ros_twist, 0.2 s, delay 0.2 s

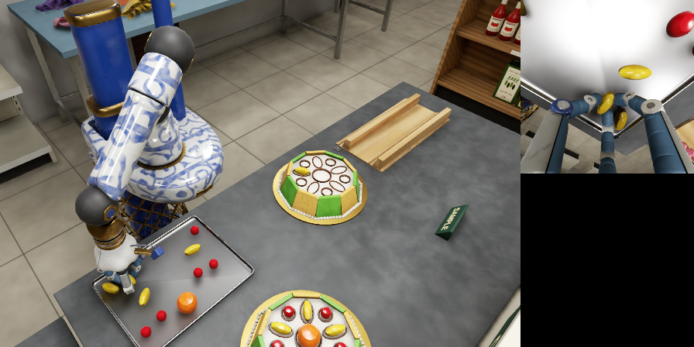R 376 -285 870, 0 1 -100, 20 -98 -1, 20, tips 0 -17 147, 15 10 146, -16 10 146. Base. Camera 940 -403 1675, -53 49 -69, 68 74 1

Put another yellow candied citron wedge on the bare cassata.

twist: {linear: {x: 0.009, y: 0.047, z: 0.172}, angular: {x: 0.00, y: 0.00, z: 0.13}}
gripper: {position: 0.005}
thumb: {thumb_x: 0.000, thumb_y: 0.000, thumb_z: 0.000}
index: {index_x: 0.000, index_y: 0.000, index_z: 0.000}
middle: {middle_x: 0.000, middle_y: 0.000, middle_z: 0.000}
cmd_vel: {linear: {x: 0.000, y: 0.000}, angular: {z: 0.00}}
